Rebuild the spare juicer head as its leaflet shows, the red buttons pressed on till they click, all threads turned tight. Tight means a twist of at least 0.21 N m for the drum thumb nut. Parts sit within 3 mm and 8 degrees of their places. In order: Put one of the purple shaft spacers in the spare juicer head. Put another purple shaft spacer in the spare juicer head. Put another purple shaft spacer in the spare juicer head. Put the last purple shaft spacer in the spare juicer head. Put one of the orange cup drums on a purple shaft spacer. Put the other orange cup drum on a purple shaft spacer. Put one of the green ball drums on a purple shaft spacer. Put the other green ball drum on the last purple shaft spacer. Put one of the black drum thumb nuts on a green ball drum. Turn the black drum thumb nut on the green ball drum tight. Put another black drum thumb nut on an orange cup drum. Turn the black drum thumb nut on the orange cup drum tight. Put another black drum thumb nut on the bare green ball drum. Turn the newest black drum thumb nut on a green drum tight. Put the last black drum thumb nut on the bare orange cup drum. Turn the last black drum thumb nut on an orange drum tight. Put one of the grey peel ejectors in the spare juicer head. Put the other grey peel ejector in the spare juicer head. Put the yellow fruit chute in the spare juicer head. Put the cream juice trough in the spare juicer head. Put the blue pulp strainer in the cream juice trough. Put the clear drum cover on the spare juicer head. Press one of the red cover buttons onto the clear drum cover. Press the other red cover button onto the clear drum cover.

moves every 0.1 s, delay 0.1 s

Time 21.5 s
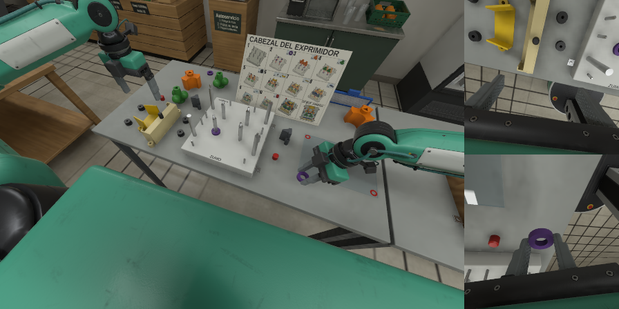C557 R555617307459591499501499400035e650538260 L426584363500600500595500469110e356548304

R471466525500487500500
R470468526500487501500
R469471526501487501500e471489536
R469473526501486501500
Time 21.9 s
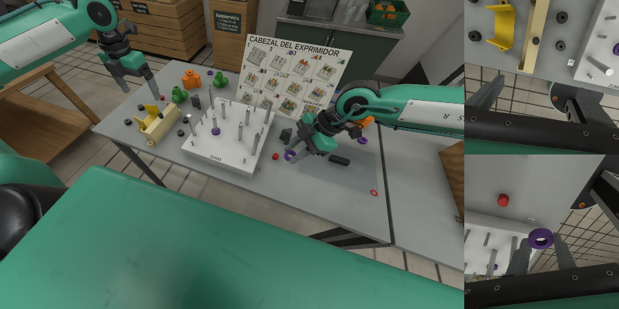C557 R541603319460591491520499402035e639533276 L426584363500600500595500469110e356548304

R468474527500485500500
R468476529500486500500
R467479530501486501500
R466483530501485501500e456499534
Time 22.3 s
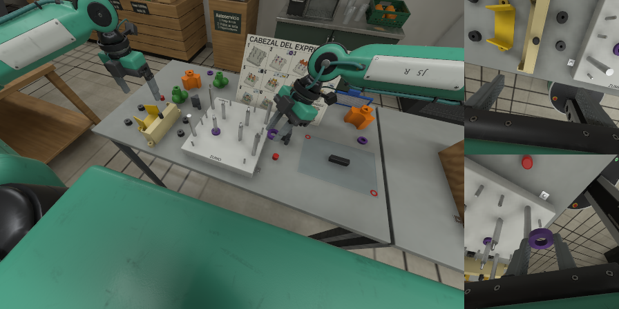C557 R527593331463591483541499409035e623531291 L426584363500600500595500469110e357548304

R465490530500484500500
R466499529501485500500
R471514525501487500500
R479526519501490500500
